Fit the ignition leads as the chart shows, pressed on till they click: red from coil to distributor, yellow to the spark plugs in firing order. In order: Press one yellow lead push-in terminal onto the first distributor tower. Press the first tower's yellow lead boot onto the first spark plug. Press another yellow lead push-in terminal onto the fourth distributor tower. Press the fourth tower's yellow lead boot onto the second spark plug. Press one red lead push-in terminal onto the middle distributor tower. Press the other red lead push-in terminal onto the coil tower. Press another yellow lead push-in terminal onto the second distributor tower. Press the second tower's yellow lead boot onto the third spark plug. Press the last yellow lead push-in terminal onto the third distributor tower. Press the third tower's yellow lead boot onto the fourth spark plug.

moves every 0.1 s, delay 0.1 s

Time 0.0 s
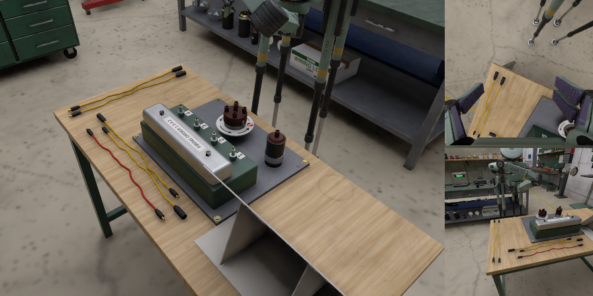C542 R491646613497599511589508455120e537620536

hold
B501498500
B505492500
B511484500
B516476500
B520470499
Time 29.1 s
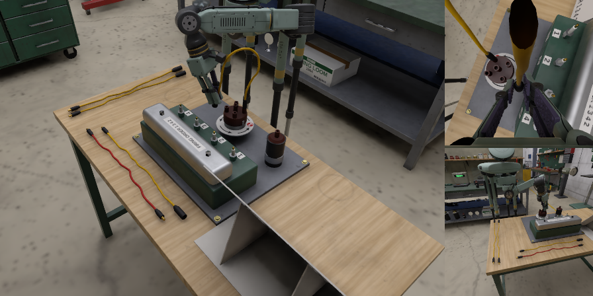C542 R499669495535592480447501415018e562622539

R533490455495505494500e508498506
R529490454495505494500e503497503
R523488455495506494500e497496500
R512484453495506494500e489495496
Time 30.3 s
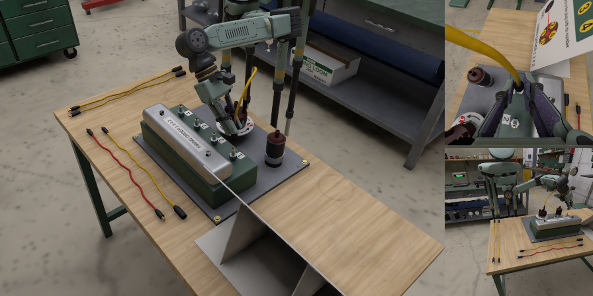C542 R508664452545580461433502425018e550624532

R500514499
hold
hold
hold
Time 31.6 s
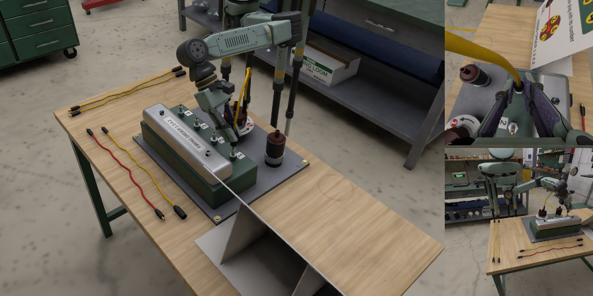C542 R508669452545580461433501425018e551627531

R500514500501500501500
R500516500
R500517500
R501519500501500501500
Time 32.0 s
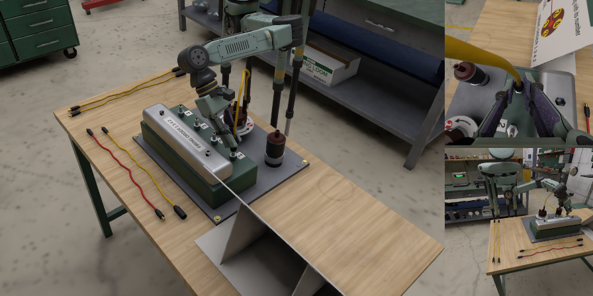C542 R508674451544581461433501425018e552630530

R501519500
R501518500502500502500
R501515500
R501512500
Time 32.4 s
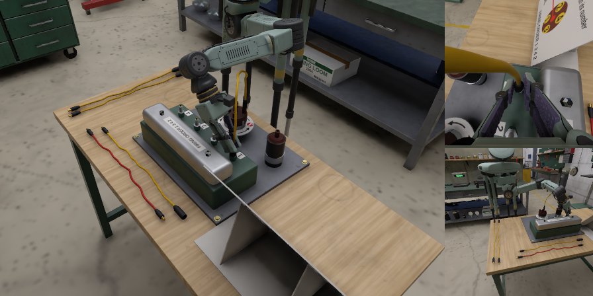C542 R508678451544581461433500426018e553632530

R501508500502500499500
R500503500501500499500
R500502500501500499500
hold
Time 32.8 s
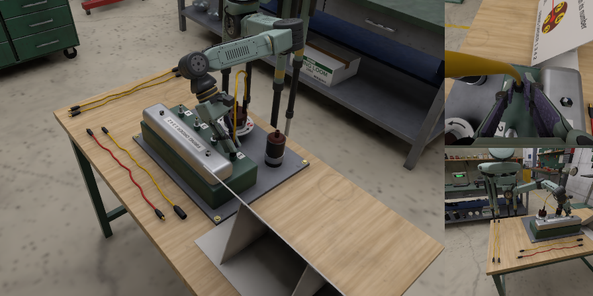C542 R508678451544581461433501426018e553632530

hold
R501501501500500500510e500496501
R501500501500500500509
hold
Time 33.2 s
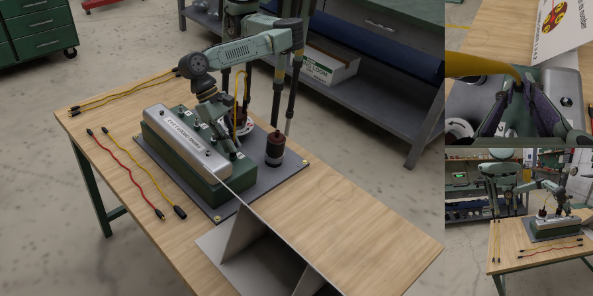C542 R508678452544581461433501426022e553631530

hold
hold
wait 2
R497494502
R493488505500500500509
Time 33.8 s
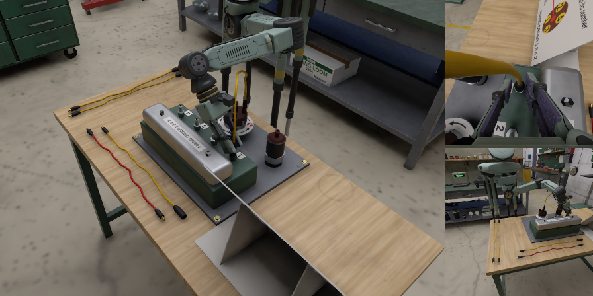C542 R508678452545581461433501426027e553630530

R488481512
R485478518
R482478526
R481481533e498486505
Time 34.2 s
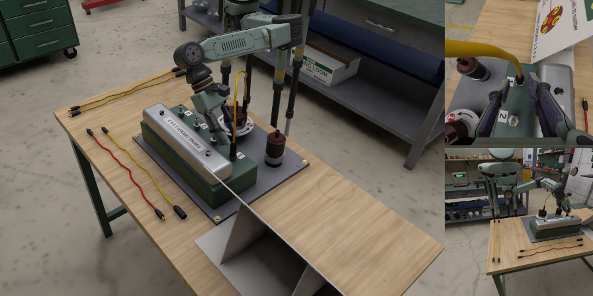C542 R503670457544581461433501426036e551626531

R482487540501500501500e502487506
R483490545
R484493546
R485495543501499501500
